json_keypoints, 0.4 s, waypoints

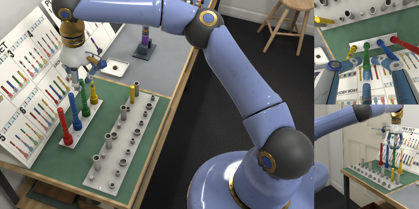R 625 -125 164, 1 0 -100, 68 73 0, 24, tips 0 -20 146, 17 10 147, -17 10 146. Base. Camera 257 420 801, 15 -64 -75, -95 -31 7
{"arm": {"points": [624.7, -124.0, 284.1, 610.4, -140.6, 164.1, 640.4, -108.4, 164.2], "thumb": [0.0, -19.9, 146.2], "index": [17.3, 10.2, 146.6], "middle": [-17.4, 10.2, 146.3]}, "base": [0.0, 0.0, 0.000]}

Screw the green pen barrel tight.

{"arm": {"points": [623.4, -123.7, 282.9, 628.5, -144.7, 163.1, 620.8, -104.4, 162.7], "thumb": [0.0, -17.9, 146.2], "index": [15.3, 8.2, 146.6], "middle": [-15.4, 9.2, 146.3]}, "base": [-0.2, 0.4, 0.000]}
